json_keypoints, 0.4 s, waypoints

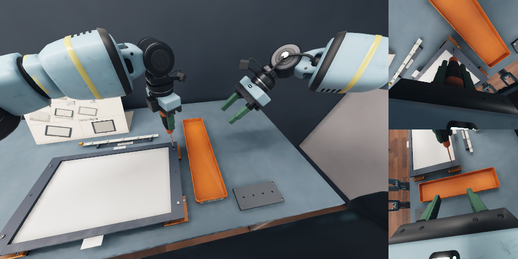R 516 -195 215, 1 64 -77, 100 0 1, 62. L 520 15 195, 0 0 -100, -86 -51 0, 29. Base. Head -10 45. Camera 180 -14 494, 70 -13 -70, -18 -98 0
{"right": {"points": [514.8, -272.5, 306.9, 474.4, -195.3, 214.7, 556.9, -195.2, 215.5]}, "left": {"points": [519.8, 15.3, 315.4, 499.0, 2.4, 195.4, 541.3, 27.2, 195.4]}, "base": [0.0, 0.0, 0.000], "head": [-0.178, 0.780]}

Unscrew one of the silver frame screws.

{"right": {"points": [515.5, -272.9, 306.5, 474.8, -195.3, 214.7, 557.2, -195.0, 215.4]}, "left": {"points": [518.4, 11.8, 312.5, 518.0, 1.6, 192.5, 519.7, 21.6, 192.5]}, "base": [-0.2, 0.0, -0.001]}
